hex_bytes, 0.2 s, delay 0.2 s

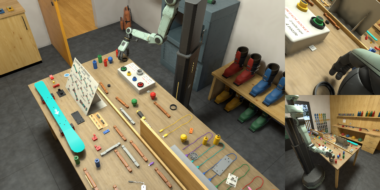R -184 1438 1973, 0 100 0, -64 0 -77, 76, tips 19 8 149, 31 103 150, 8 103 150, -13 48 80. Base. Camera 2298, 0 71 71, 100 0 0

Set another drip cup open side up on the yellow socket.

8067FF868800800800563800800800800800800800800800800800800800800800
